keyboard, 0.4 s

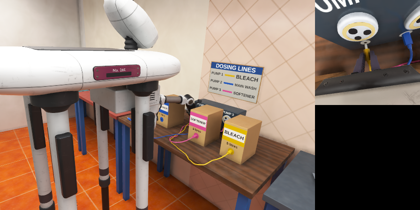R 339 560 1459, 44 80 41, 68 0 -74, 16. Base. Camera 624, 1 30 95, 100 -5 0

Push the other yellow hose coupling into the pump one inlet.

> d13 f1 w12 i1 l1 x16
